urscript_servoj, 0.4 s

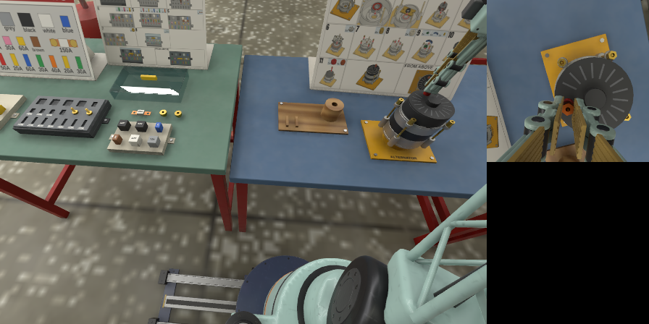R joints 28 22 110 0 47 -94, 618 -312 1022, 1 -1 -100, -92 40 -1, 15. Torso joints 28. Base. Camera 49 215 1443, 53 3 -85, 7 -100 0
servoj([0.4872, 0.3811, 1.9253, -0.0022, 0.8254, -1.6431])
rq_move(234)
set_torso([0.028])
set_base([0.000, 0.000, 0.0000])

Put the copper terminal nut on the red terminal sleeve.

servoj([0.4894, 0.3839, 1.9255, 0.0026, 0.8249, -0.9623])
rq_move(245)
